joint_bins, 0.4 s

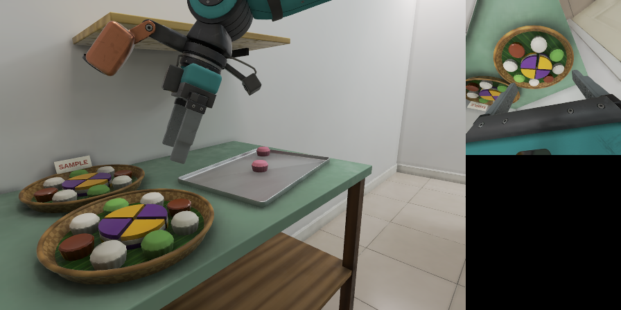R joints -41 -1 104 14 57 -37, 524 472 154, 12 39 -91, -95 30 0, 110. Camera 144 637 241, 78 -57 -25, -60 -80 -4

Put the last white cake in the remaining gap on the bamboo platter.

done
